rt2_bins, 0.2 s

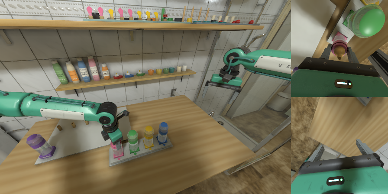R 581 -364 1168, 0 0 -100, 47 88 0, 110. L 428 164 982, -1 1 -100, -74 -67 0, 52. Base. Camera 144 2 1459, 83 2 -55, 3 -100 0

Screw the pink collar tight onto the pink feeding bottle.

0 128 128 128 128 128 128 0 128 127 128 128 128 121 160 128 128 128
